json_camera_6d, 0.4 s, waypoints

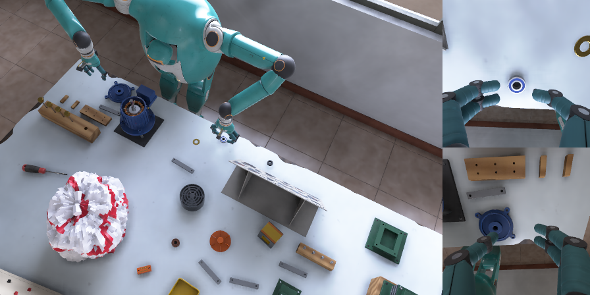R -603 -353 1713, -4 45 89, -88 -43 18, 60, tips 0 -39 146, 12 38 147, -12 38 147. L 12 -49 1714, -5 46 89, -88 -43 18, 47, tips 0 32 129, 12 -31 130, -12 -32 131. Base. Camera 1529, 4 -46 -89
{"right": {"position": [-0.603, -0.353, 1.713], "rotation": [-0.469, 0.780, -0.414, -0.882, -0.434, 0.183], "gripper": 0.060, "thumb": [0.000, -0.039, 0.146], "index": [0.012, 0.038, 0.147], "middle": [-0.012, 0.038, 0.147]}, "left": {"position": [0.012, -0.049, 1.714], "rotation": [-0.466, 0.774, -0.429, -0.883, -0.434, 0.177], "gripper": 0.047, "thumb": [0.000, 0.032, 0.129], "index": [0.012, -0.031, 0.130], "middle": [-0.012, -0.032, 0.131]}, "base": [0.000, 0.000, 0.000]}

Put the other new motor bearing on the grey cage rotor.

{"right": {"position": [-0.605, -0.354, 1.715], "rotation": [-0.470, 0.780, -0.414, -0.882, -0.435, 0.182], "gripper": 0.060, "thumb": [0.000, -0.039, 0.146], "index": [0.012, 0.038, 0.147], "middle": [-0.012, 0.038, 0.147]}, "left": {"position": [0.013, -0.038, 1.738], "rotation": [-0.466, 0.774, -0.429, -0.883, -0.434, 0.177], "gripper": 0.048, "thumb": [0.000, 0.032, 0.129], "index": [0.012, -0.032, 0.131], "middle": [-0.012, -0.032, 0.130]}, "base": [0.000, 0.000, 0.000]}
